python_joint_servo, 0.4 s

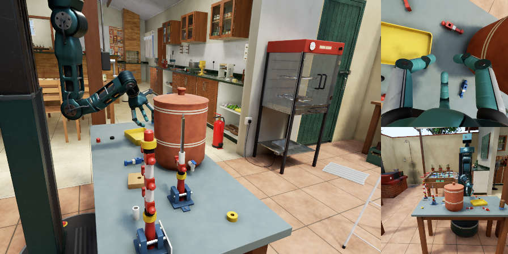R joints 21 -9 136 51 -108 91, 377 -6 144, 40 1 -92, -10 -99 -5, 43, tips 0 -30 152, 26 15 152, -26 15 153. Torso joints 682. Base. Camera 127 -1066 456, 40 87 -30, 91 -41 4
arm.servo_j([0.374, -0.157, 2.369, 0.886, -1.885, 1.594])
arm.gripper.move(0.043)
arm.move_thumb(0.000, -0.030, 0.152)
arm.move_index(0.026, 0.015, 0.152)
arm.move_middle(-0.026, 0.015, 0.153)
torso.move(0.682)
base.move(0.000, 0.000, 0.000)

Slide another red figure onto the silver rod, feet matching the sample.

arm.servo_j([0.032, 0.104, 1.985, 0.794, -1.928, 1.518])
